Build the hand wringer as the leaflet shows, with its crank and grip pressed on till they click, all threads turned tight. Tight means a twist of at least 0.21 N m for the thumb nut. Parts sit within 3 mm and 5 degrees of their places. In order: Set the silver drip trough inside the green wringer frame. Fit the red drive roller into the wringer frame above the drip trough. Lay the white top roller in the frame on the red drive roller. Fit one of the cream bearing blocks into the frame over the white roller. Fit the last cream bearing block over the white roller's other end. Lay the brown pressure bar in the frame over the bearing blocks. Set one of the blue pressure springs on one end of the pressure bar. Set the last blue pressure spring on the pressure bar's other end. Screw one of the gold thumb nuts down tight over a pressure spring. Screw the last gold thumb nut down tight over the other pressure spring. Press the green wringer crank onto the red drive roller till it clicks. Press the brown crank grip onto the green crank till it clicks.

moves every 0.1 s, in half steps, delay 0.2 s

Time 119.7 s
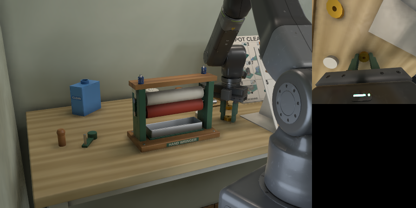C518 R564596512500600500581500441030e557462459

hold
R498474496
R494446494500496500500
R488428489500492500500
R481422485500488500500
R474414481500484500500
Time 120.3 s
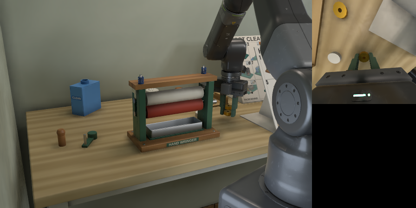C518 R564591512500600500582500442030e557458456

R469408478500480500500
R466406476500478500500
R468406475498478499500
R468406475498480499500
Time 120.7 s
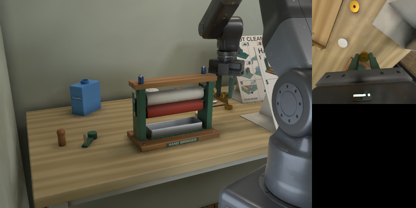C518 R557570508500600500589500454030e556448443

R468406475500480500500
R466406476500480500500
R464408475499478502500
R460412473499478502500
